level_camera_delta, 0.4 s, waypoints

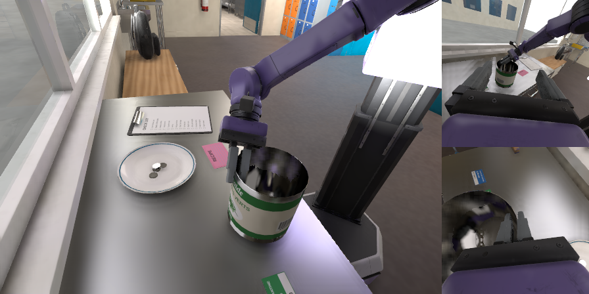R 47 339 342, -12 68 -72, -99 -16 2, 13. L 425 142 217, -89 7 45, 45 -5 89, 94. Camera 1257, 3 60 80, 100 -5 0

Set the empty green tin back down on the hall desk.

R506522496500500499487 L500500501
